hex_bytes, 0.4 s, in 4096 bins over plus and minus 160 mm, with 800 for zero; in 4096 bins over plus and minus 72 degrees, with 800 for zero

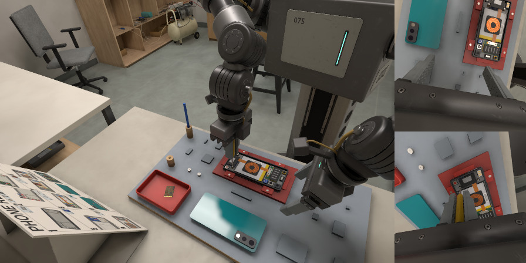R 48 460 437, 0 100 0, 69 0 72, 14. L 169 452 297, -38 88 27, 55 -2 84, 94. Camera 552, -7 65 76, 99 10 0

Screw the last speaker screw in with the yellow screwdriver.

7EE7F08047FD7FC289FFF800800800800800800264
